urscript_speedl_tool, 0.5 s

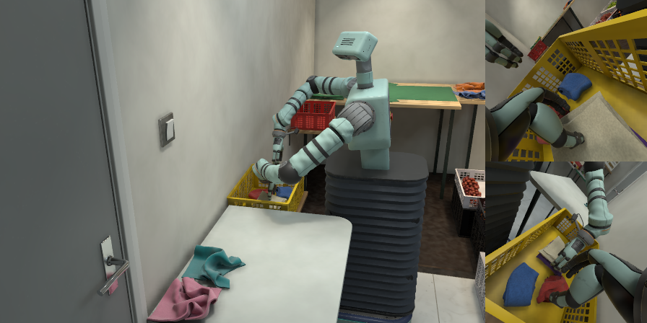R 146 812 2091, 4 99 9, -39 10 -92, 38, tips 13 14 105, 18 64 105, 3 64 105. L 103 935 1975, 1 100 4, -29 4 -96, 45, tips 13 -11 105, 18 -68 105, 3 -68 105. Base. Camera 997, -1 36 93, 100 3 0

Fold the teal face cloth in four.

speedl(in_tool([-0.001, -0.011, -0.030, -0.04, 0.00, 0.08]), a=5) # right
rq_move(136) # right
set_thumb([0.000, 0.000, 0.000]) # right
set_index([0.000, 0.000, 0.000]) # right
set_middle([0.000, 0.000, 0.000]) # right
speedl(in_tool([0.007, -0.022, -0.108, -0.01, -0.01, -0.08]), a=5) # left
rq_move(113) # left
set_thumb([0.000, 0.000, 0.000]) # left
set_index([0.000, 0.000, 0.000]) # left
set_middle([0.000, 0.000, 0.000]) # left
set_base([0.000, 0.000, 0.000])
